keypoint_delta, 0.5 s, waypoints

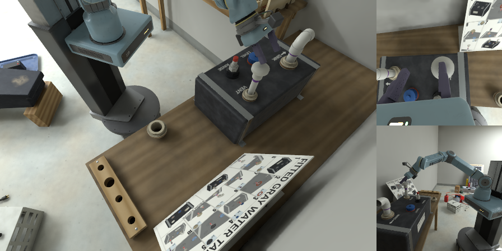R 213 396 460, 52 69 -50, -69 -1 -72, 63. Camera 729, 0 86 51, 100 1 0

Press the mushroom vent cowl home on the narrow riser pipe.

R503514500499501502499502502
